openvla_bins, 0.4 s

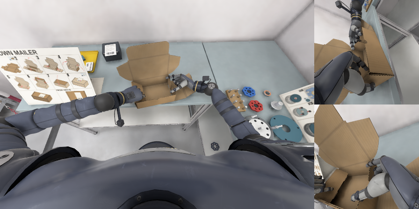R 79 -118 653, -92 32 21, -22 -89 39, 60, tips 25 -4 125, 21 98 126, 7 44 69, -9 40 61, -21 40 56. L -109 -39 624, -3 -4 100, -94 35 -2, 23, tips 16 -19 124, 15 -70 125, 6 -44 66, -10 -41 59, -22 -41 53. Base. Head -2 64. Camera 1450, 0 -44 -90

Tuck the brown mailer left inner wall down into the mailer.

128 128 128 128 128 128 139 128 132 129 128 125 129 128 129 125 128 129 126 128 129 126 128 128 128 128 128 128 60 128 130 128 128 127 128 128 128 130 128 128 130 129 129 131 128 128 128 128 128
